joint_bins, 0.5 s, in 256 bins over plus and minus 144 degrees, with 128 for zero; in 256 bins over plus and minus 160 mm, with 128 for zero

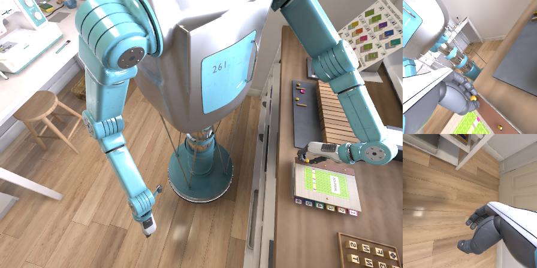R joints -22 18 7 79 2 -48 7, 145 -444 619, -51 -21 -84, 86 -24 -46, 40, tips 15 19 125, 21 74 125, 4 75 126. L joints 61 9 -74 32 87 -97 -143, 440 163 810, 0 -1 -100, 96 29 0, 11, tips 16 -33 124, 24 -58 125, 6 -59 125. Torso joints 382. Base. Camera 396 -347 1464, -41 37 -84, 67 74 0

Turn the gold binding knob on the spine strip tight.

128 128 128 128 128 128 128 108 128 128 128 128 128 128 128 128 128 119 144 137 152 134 145 166 43 128 132 128 128 124 128 128 125 128 127 128 128 128
